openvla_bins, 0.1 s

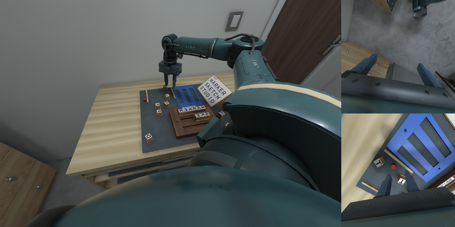R -2 -168 654, 0 70 72, 91 30 -29, 36. L -528 323 88, -1 69 73, 48 64 -60, 110. Base. Head -46 46. Camera 435, 0 -70 -72

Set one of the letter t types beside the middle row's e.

122 123 138 128 120 118 83 128 128 128 128 128 128 255 128 128 128 128 128
